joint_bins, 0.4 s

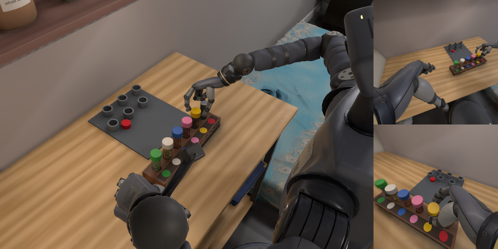R joints 56 71 -71 118 67 -35 56, 500 -202 124, -4 53 -85, 100 8 1, 42, tips 14 17 125, 24 74 126, 6 75 125, -10 40 63, -21 39 57. L joints 2 73 44 132 110 -92 50, 334 285 363, -12 -50 -86, -99 10 8, 96, tips 15 12 123, 21 -106 124, 4 -106 125, -13 -107 122, -28 -104 102. Torso joints 690. Base. Camera 144 569 907, 32 -63 -71, -87 -50 5

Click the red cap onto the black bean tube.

147 100 129 109 122 102 138 126 128 128 128 128 128 128 128 128 128 128 128 129 128 128 129 127 128 127 128 127 128 127 255 128 128 128 128 128 128 128 128 128 128 128 128 128 128 128 129 128 128 128
